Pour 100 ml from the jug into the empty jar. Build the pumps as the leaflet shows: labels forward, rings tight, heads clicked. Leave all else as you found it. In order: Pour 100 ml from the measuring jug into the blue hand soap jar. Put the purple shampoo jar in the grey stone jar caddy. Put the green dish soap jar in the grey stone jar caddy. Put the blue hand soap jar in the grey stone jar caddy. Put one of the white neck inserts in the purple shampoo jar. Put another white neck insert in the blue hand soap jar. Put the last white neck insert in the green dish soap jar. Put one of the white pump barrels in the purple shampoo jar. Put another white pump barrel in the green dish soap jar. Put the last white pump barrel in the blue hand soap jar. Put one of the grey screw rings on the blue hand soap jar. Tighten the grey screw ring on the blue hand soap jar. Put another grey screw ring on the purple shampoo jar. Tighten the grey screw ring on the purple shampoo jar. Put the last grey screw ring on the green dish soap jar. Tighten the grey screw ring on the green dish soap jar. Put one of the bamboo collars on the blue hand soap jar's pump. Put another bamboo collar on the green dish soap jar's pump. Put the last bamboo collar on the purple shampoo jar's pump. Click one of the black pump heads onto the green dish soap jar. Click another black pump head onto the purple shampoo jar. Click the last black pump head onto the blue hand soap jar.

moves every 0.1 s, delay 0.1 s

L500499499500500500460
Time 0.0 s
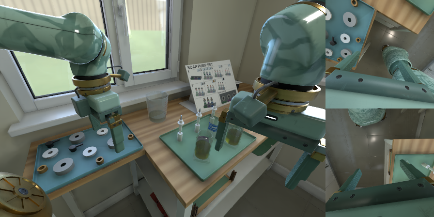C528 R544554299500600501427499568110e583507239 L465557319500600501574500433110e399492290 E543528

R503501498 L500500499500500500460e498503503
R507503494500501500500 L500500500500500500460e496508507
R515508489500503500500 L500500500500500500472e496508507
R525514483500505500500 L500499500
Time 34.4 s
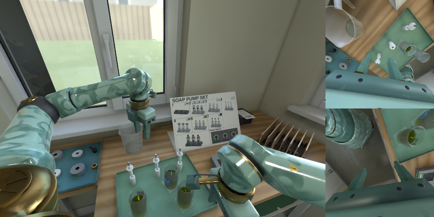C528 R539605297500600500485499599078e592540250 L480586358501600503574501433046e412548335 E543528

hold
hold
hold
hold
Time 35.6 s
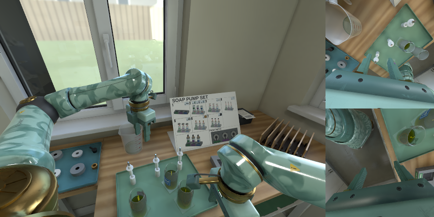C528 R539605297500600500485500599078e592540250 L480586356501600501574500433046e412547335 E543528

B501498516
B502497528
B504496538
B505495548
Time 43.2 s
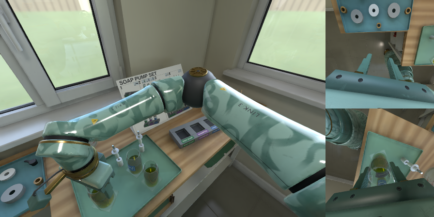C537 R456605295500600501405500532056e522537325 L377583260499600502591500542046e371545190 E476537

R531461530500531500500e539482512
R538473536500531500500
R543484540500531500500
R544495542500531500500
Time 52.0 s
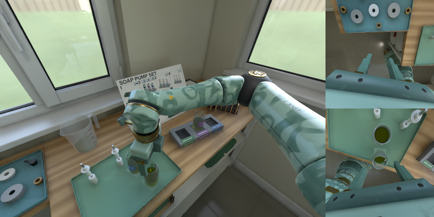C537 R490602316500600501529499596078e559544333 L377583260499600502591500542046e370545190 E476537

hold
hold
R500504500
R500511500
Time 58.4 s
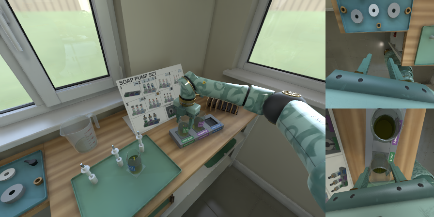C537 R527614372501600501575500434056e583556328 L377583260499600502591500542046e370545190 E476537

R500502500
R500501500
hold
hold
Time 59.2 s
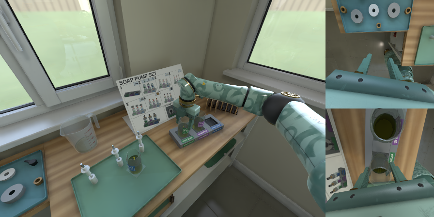C537 R527616372501600500575500434056e583556328 L377583260499600502591500542046e370545190 E476537

R500500500500500500522
hold
hold
hold
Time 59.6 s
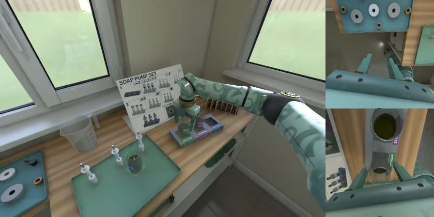C537 R527616372501600500575500434078e583556328 L377583260499600502591500542046e370545190 E476537

hold
hold
R499494498
R496489495500501500500
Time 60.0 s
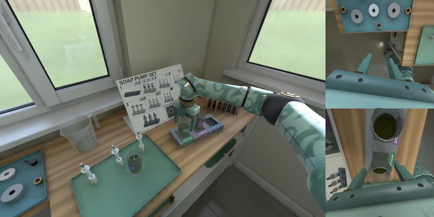C537 R526616372501600500575500434078e583556328 L377583260499600502591500542046e370545190 E476537

R486486487500503500500
R475485478500505500500
R464485470500507500500
R458486464500508500500
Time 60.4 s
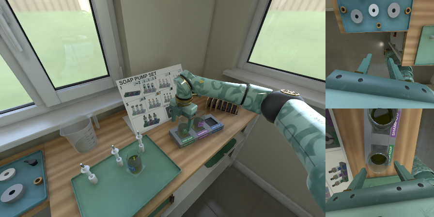C537 R520611367501600501572500431078e581555328 L377583260499600502591500542046e370545190 E476537

R455487462500508500500
R455487462499508500500
R456488462499508500500
R455488462500508500500
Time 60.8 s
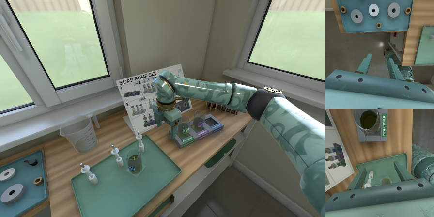C537 R502605351501600501563500422078e570555331 L377583260499600502591500542046e370545190 E476537

R455487462500508500500
R457488463500508501500
R463493468500507501500
R470498475499505500500
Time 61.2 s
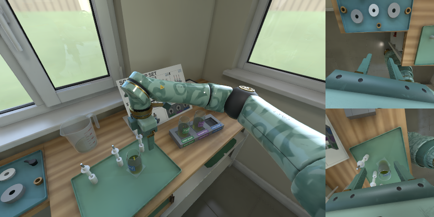C537 R483600335501600501553500415078e553555332 L377583260499600502591500542046e370545190 E476537

R482504484499503500500
R492509493500502501500
R498507497
R500502499
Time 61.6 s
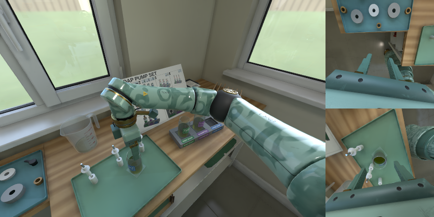C537 R474601328501600500548500412078e544557331 L377583260499600502591500542046e371545190 E476537

hold
hold
hold
hold
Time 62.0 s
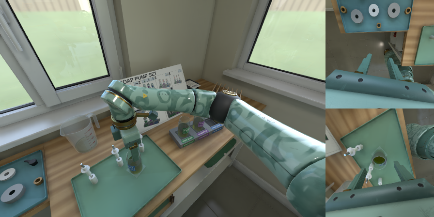C537 R473602327500600500548500412078e544557331 L377583260499600502591500542046e370545190 E476537

hold
R500505500
R500511501
R500520501e500508498
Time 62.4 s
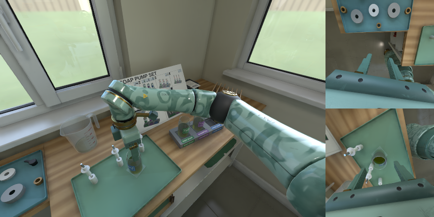C537 R473603328500600500548500412078e544558331 L377583260499600502591500542046e370545190 E476537

R500527500e501510498
R500529500
R501527500
R501520500
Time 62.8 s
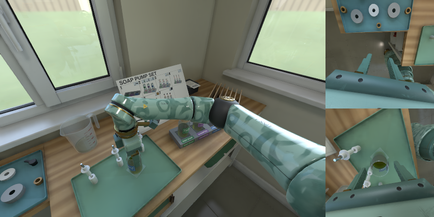C537 R473612328500600500548500412078e545562330 L377583260499600502591500542046e370545190 E476537

R500514499
R500506499
hold
hold
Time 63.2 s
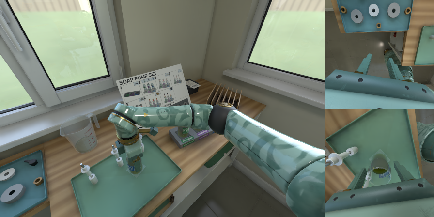C537 R473620328500600500548500412078e545566329 L377583260499600502591500542046e370545190 E476537

R500499500500500500460
R500499500500500500460
R500499500500500500460
R500500500500500500490
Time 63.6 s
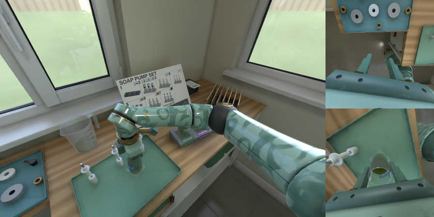C537 R473620328500600500548500412057e545566329 L377583260499600502591500542046e370545190 E476537

R500500500500500500490
R501500500500500500490
hold
hold
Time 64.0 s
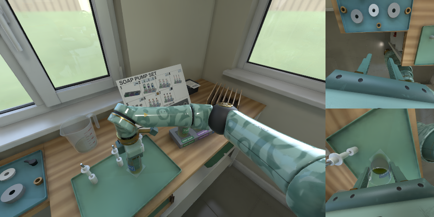C537 R473620328500600500548500412056e545566329 L377583260499600502591500542046e370545190 E476537

hold
hold
hold
R500494499
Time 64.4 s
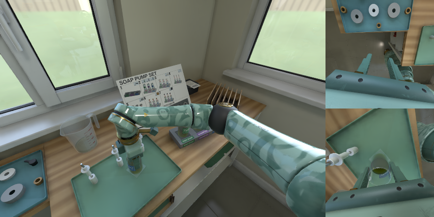C537 R473620328500600500548500412056e545566329 L377583260499600502591500542046e370545190 E476537

R501486500
R503472501500498500500
R509460503500496500500
R518453508500493500500
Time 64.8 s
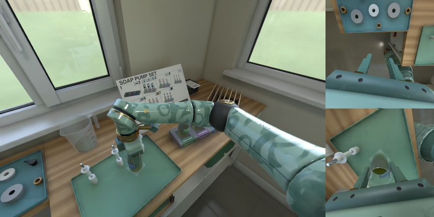C537 R474614328500600500549500413056e545563330 L377583260499600502591500542046e370545190 E476537

R528452512500490500500
R538457517500488500500
R544464519500487500500
R548470521500487500500
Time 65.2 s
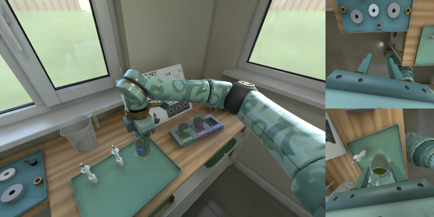C537 R485595333500600500560500420056e556550333 L377583260499600502591500542046e370545190 E476537

R551476522500488500500
R554481524500488500500
R555484525500487500500
R555486525500487499500
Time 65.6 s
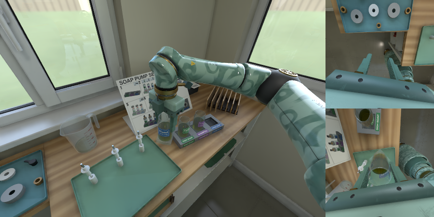C537 R506585343500600500574501433056e576541331 L377583260499600502591500542046e370545190 E476537

R554488525501488499500
R553488526501488500500
R553488528500488500500
R552488531500488500500
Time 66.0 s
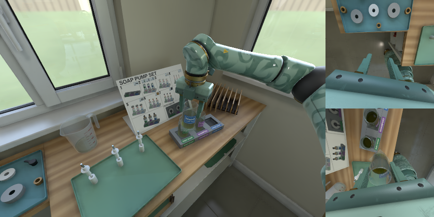C537 R526581352500600501584500446056e593537324 L377583260499600502591500542046e370545190 E476537

R549488533501488500500
R546488537501487500500
R543489541500487499500
R538495544500488499500
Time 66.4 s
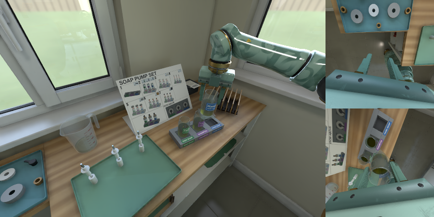C537 R550575368499600500593501464056e601534319 L377583260499600502591500542046e370545190 E476537

R532505545501488500500
R526521541502488500500
R521537533501488499500
R515549523501488499500
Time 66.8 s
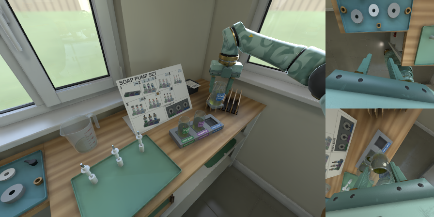C537 R564578386499600500598501482056e596533322 L377583260499600502591500542046e370545190 E476537

R510554515501489500500
R506551508501492500500
R504544503500495499500
R502531501
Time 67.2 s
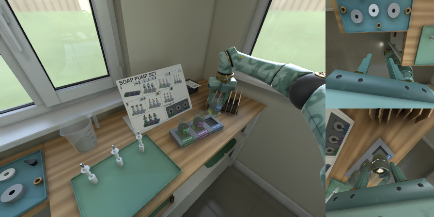C537 R568597393500600501600500496056e592542325 L377583260499600502591500542046e370545189 E476537

R500518500
R500507499
hold
R500499499
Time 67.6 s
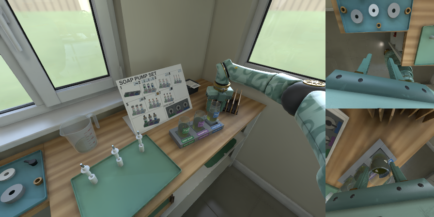C537 R569610394501600501600499499056e590547326 L377583260499600502591500542046e370545189 E476537

hold
hold
hold
hold
